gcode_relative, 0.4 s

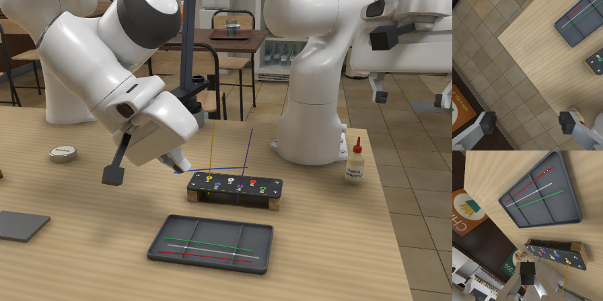R 446 222 125, -16 63 -76, -40 -74 -54, 0. L 338 549 245, 36 0 -93, -47 -87 -18, 80. Camera 973 519 431, -84 -34 -42, -37 93 -1

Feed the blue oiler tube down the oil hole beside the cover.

T1 G91 G1 X-26.4 Y6.5 Z46.4 A0.0 B-29.9 C35.1 S0.0
T2 G91 G1 X0.0 Y-0.1 Z0.0
